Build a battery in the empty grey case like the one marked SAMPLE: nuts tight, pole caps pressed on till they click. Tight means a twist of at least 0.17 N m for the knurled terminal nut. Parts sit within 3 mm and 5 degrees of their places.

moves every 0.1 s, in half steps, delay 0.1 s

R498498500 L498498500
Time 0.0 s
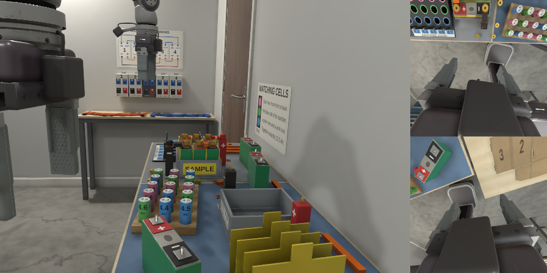C512 R462528315500600500493500400094e424416333 L455507489500600500493500400094e411404462

R503502507500494500500
R513508519500482500462
R525518538500456500500
R536526554500422500500
R542532565500400500500
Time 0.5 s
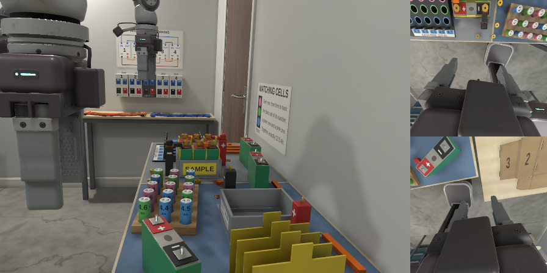C512 R468532323500600500527500404056e429419336 L455507489500600500493500400094e411404462

R547534571500390498500
R549534571502386498500
R547532571502386498500
R548534569502388498500
R548538569500388498500
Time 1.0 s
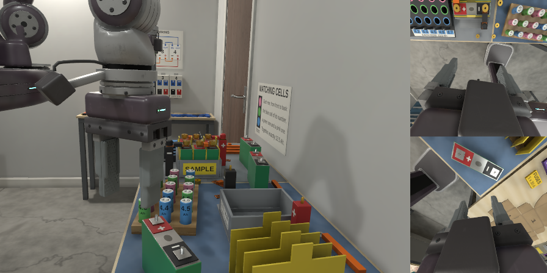C512 R481542342499600500597501475056e440429346 L455507489500600500493500400094e411404462

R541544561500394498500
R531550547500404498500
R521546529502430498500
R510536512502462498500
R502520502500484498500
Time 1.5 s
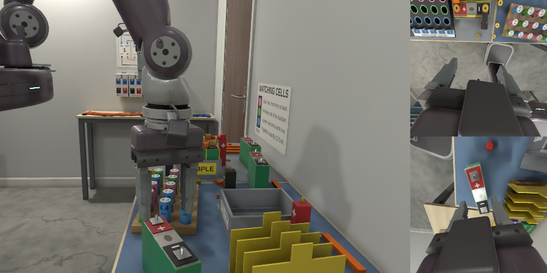C512 R489554353499600500589501546056e448441353 L455507489500600500493500400094e411404462

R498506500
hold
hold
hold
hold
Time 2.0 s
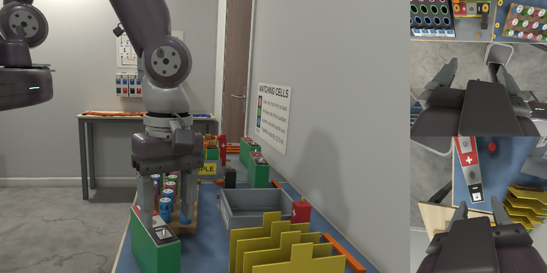C512 R489555353500600500588500548056e448442353 L455507489500600500493500400094e411404462

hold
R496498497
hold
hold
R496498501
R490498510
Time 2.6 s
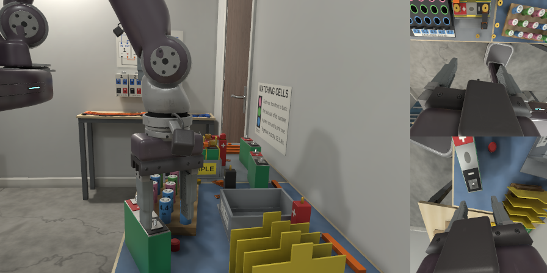C512 R489555353500600500588500548056e448441353 L455507489500600500493500400094e411404462

R483498523
R469498545
R457498561
R457496563
R460498555
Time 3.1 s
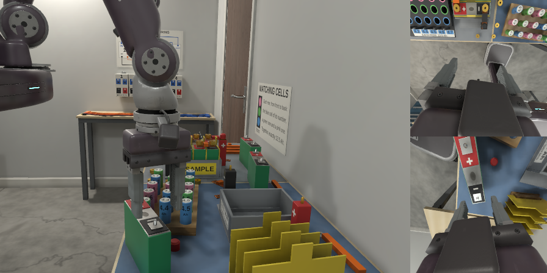C512 R482555364500600499588500548056e445438361 L455507489500600500493500400094e411404462

R472498539
R481498523
R490498510
hold
hold
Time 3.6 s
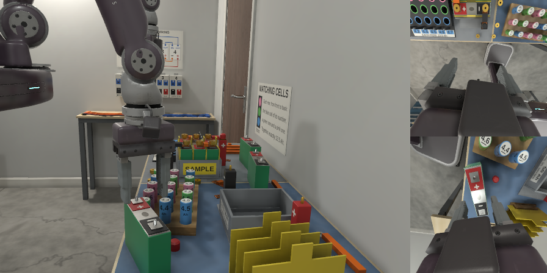C512 R477555372500600499588500548056e443437365 L455507489500600500493500400094e411404462

R498516498
R498534498
R500548500
R498554500
R498546498
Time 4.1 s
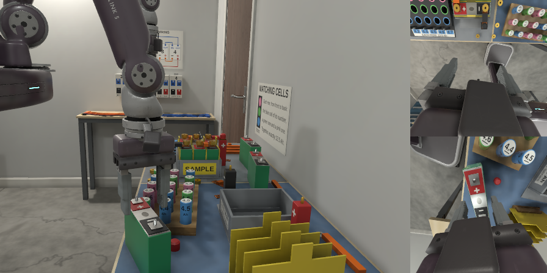C512 R477563372500600500588500548056e447445366 L455507489500600500493500400094e411404462

R498530498
R496514499
hold
hold
R498498498500500500460
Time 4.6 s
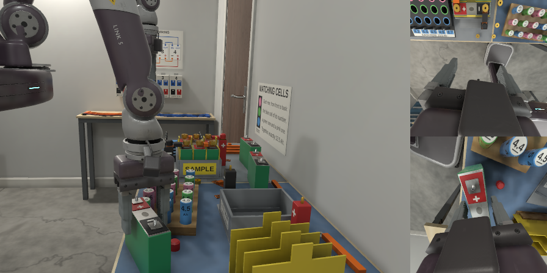C512 R477569372500600500588500548056e448449366 L455507489500600500493500400094e411404462

R498500498502500500460
R498500498502500500460
R498500498500500500490
R498500498500500500490
R498500498500500500490
hold
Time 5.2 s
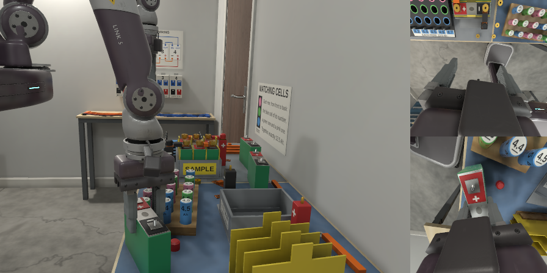C512 R477569372500600500588500548039e449449366 L455507489500600500493500400094e411404462

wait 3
R498484498
R498462498
R502426500
R500390500
R498378500
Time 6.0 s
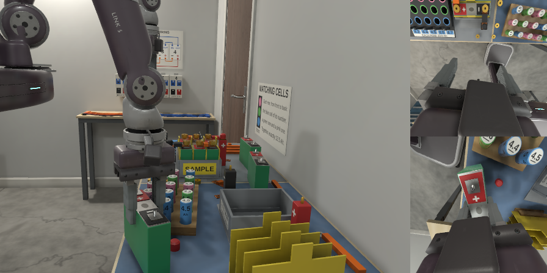C512 R477559372499600500588501548039e444438365 L456507489499600500493500400094e411404462

R500384502
R501406504500502498500
R504424509500508498500
R505444517500536500500
R505456525500568500500
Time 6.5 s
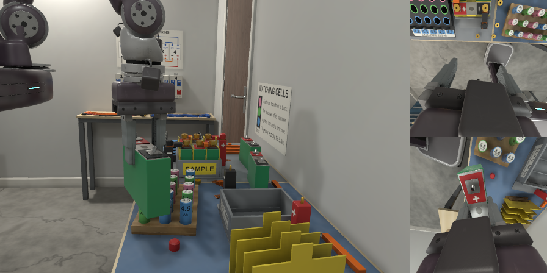C512 R477535373500600500591500542039e434423364 L455507489499600500493500400094e411404462

R504468533500590498500
R505476538500600498500
R504484540500604498500
R504490540500604500500
R504492542500606500500
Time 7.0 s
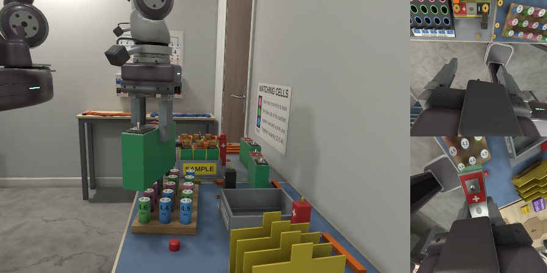C512 R479530383500600499590500455039e433423370 L455507489500600500493500400094e411404462

R504492540500604498500
R504492540500602498500
R503492537502592498500
R502492531502564500500
R502492523500534500500
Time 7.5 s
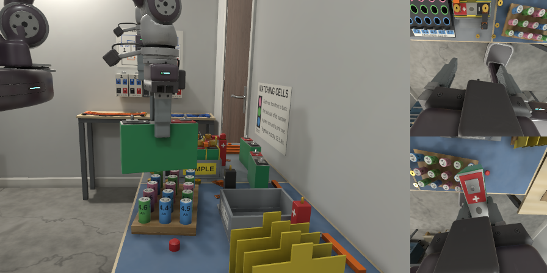C512 R481530394500600500519500402039e434426375 L455507489500600500493500400094e411404462

R500492512
hold
hold
hold
hold
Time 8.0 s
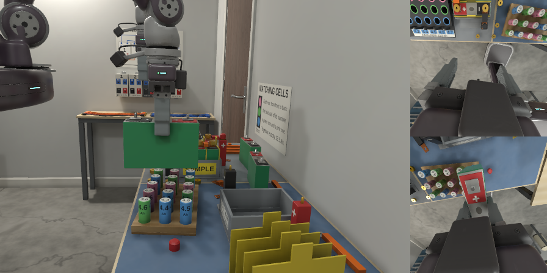C512 R481530396500600500510500400039e434426376 L455507489500600500493500400094e411404462

hold
B503501500
B512505500
R500492498 B524511500
B536517500
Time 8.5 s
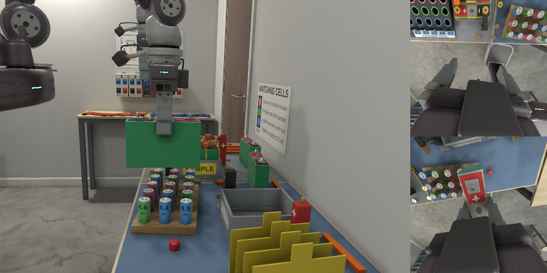C512 R485529398500600500510500401039e439426378 L459506491500600500493500400094e417404464

B545520501
B552523501
B556525500
B556525500
B553524501
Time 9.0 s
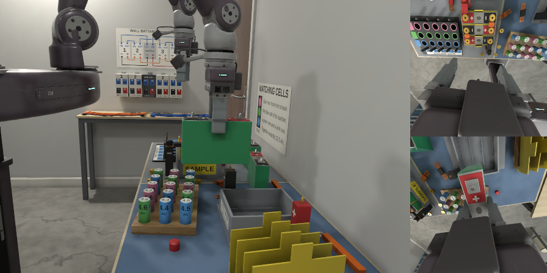C512 R516530409500600500510500401039e468426389 L490507502499600500493500400094e445404475

B546521501
B538517500
B528513500
B516507500
hold
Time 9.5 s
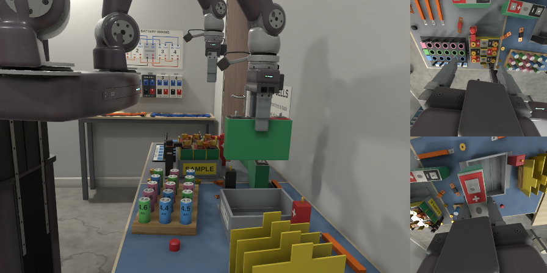C512 R535530417500600500510500401039e486426396 L509507510499600500493500400094e463404482

hold
hold
hold
hold
hold
